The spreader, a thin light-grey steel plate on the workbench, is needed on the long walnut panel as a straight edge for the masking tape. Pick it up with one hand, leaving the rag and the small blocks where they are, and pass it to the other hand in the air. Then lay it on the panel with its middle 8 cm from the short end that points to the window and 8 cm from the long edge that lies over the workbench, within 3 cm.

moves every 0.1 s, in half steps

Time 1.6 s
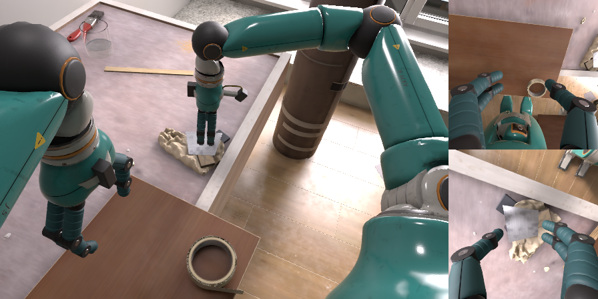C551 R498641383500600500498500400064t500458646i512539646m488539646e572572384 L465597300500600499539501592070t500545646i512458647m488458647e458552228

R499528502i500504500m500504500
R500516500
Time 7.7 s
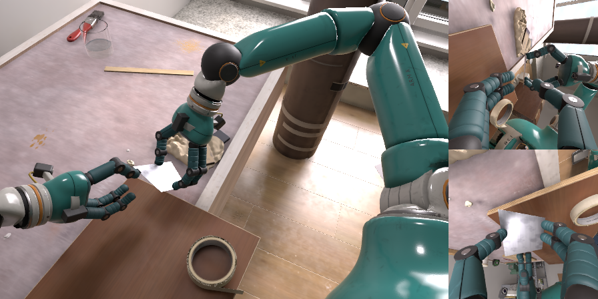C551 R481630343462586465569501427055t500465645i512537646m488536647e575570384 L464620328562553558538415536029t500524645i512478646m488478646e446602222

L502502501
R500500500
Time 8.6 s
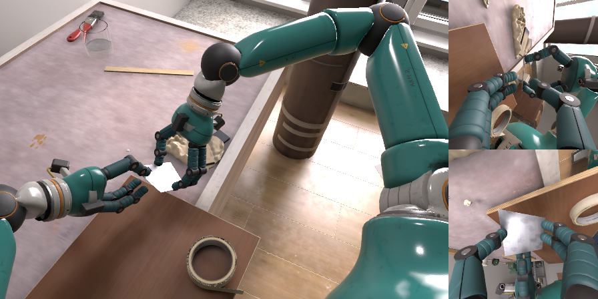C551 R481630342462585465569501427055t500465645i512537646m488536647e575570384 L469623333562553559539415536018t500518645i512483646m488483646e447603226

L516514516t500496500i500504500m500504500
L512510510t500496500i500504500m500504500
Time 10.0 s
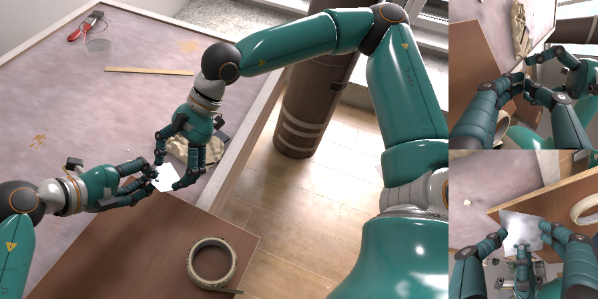C551 R481630342462585465569501427052t500465645i512532646m488537647e575570384 L472626336562553559539415536000t500507644i512494646m488494646e448604228

hold
Rt500502500i500503501m500497500
Rt500495501i500508501m500503500
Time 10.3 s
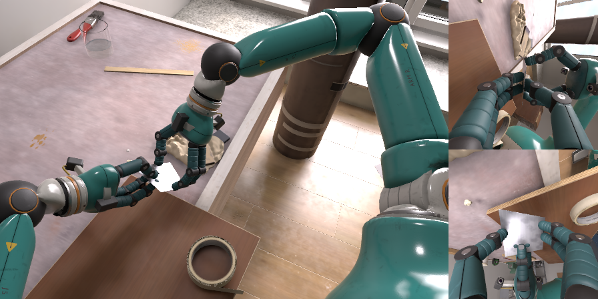C551 R481630342462585465569501427053t500465645i512533646m488537647e575570384 L472626336562553559539415536000t500507644i512495646m488494646e448604228

Rt500490501i500512501m500507500
Rt500489500i500511500m500508500
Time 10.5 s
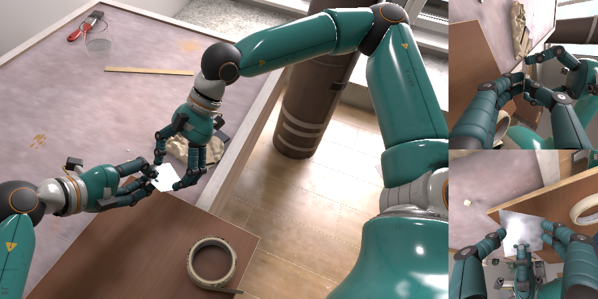C551 R481630342462585465569501427061t500461646i512539647m488539647e575570384 L472626336562553559539415536000t500507644i512494646m488494646e448604228

Rt500490500
Rt500493500i500503500
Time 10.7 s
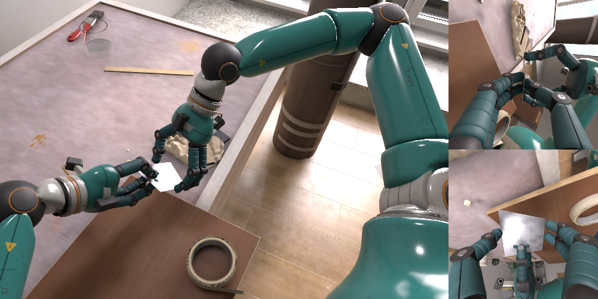C551 R481630342462585465569501427072t500455645i512544646m488544647e575570384 L472626336562553559539415536000t500507644i512494646m488494646e448604228

Rt500498500
Rt500501500
Rt500502500
hold
R502498501
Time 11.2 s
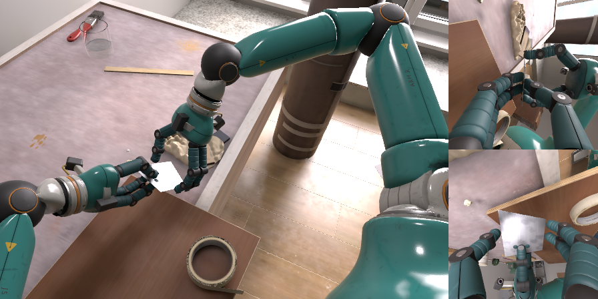C551 R481630342462585465569501427075t500453646i512546647m488545647e575570384 L472626336562553559539415536000t500507644i512494646m488494646e448604228

R503494503
R505488504
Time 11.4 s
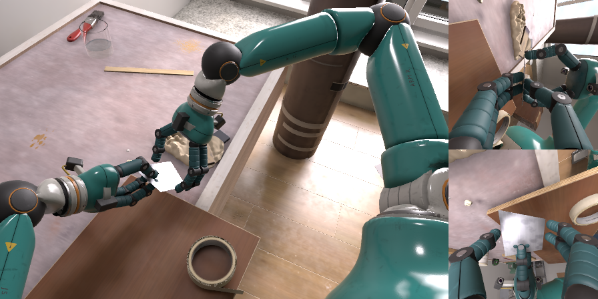C551 R481629343462585465569501427075t500453646i512546647m488545647e575570384 L472626336562553559539415536000t500507644i512494646m488494646e448604228

R509482508 L498500499
R520480519 L486492486
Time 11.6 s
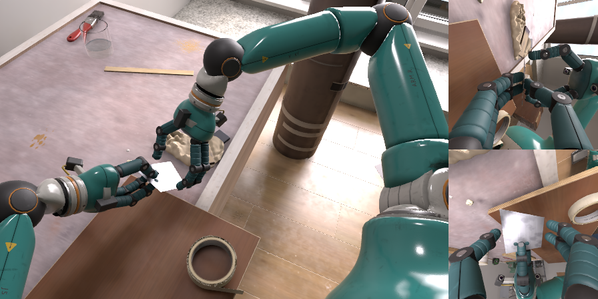C551 R482628344462585465569501427075t500453646i512546647m488545647e576570384 L472626336562553559539415536000t500507644i512494646m488494646e448604228

R534482531500498500500 L472486471497500503500
R548492545 L459508455490500509500
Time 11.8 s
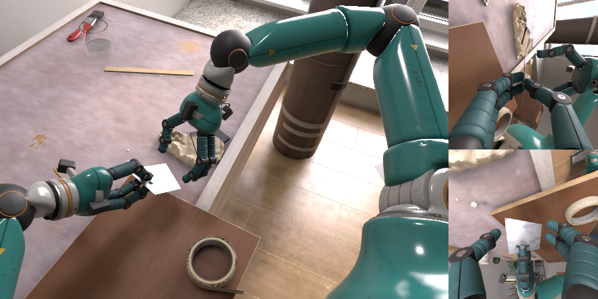C551 R485626347462585465569501428075t500453646i512546647m488545647e581571384 L469624332561554558539416536000t500507644i512494646m488494646e447603226

R561504558 L457538446483498517500
R567524561e570514494 L469560459486498514500
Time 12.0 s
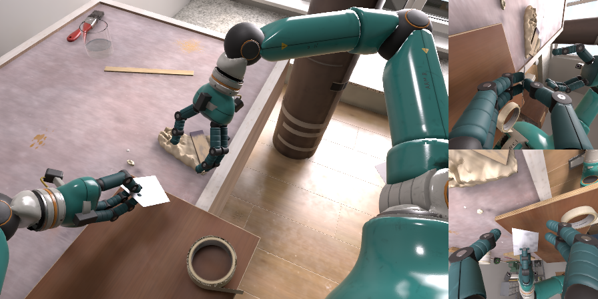C551 R492626353462585464569501428075t500453646i512546647m488545647e589573384 L464628326557561555544421542000t500507644i512494646m488494646e445602221

R562540557 L484568479
R548540545 L489556491
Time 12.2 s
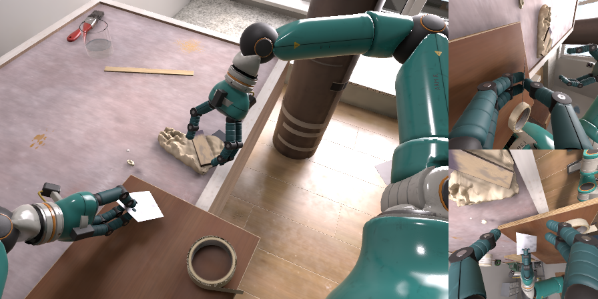C551 R497629358462585464569501428075t500453646i512546647m488545647e596574383 L463634324555564554546423544000t500507644i512494646m488494646e445604220

R533528532 L491540492
R517516517 L492526494
